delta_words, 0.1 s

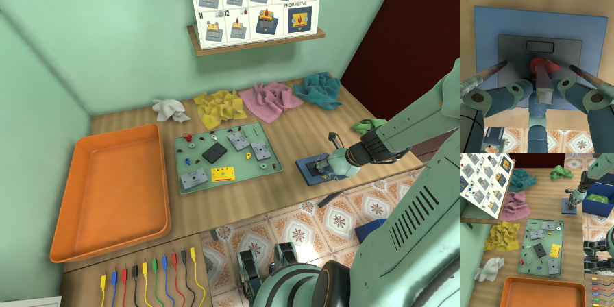R 351 589 324, -6 97 23, 98 10 -16, 6, tips 0 -14 147, 13 8 147, -3 2 145. Base. Camera 633, 0 83 56, 100 0 0

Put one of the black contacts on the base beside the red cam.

R down 4 tipaway 0 close 6t500503499i498496498m499500500 B500500500
